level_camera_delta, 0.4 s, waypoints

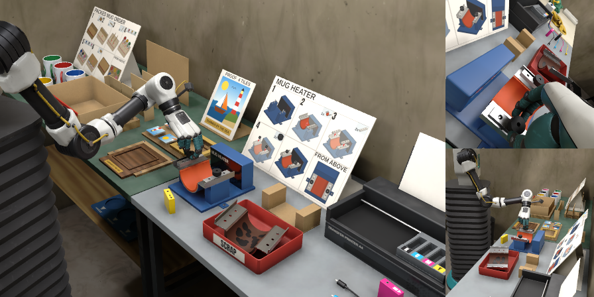R -102 843 1518, 0 100 1, 73 1 -68, 19, tips 16 31 124, 24 65 125, 6 65 124, -10 43 55, -22 42 50. Base. Camera 952, 0 48 88, 100 0 0

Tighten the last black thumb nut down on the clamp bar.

R501499499498540500502t500499500i500501500m500501500r500500500l500500500 B500500500
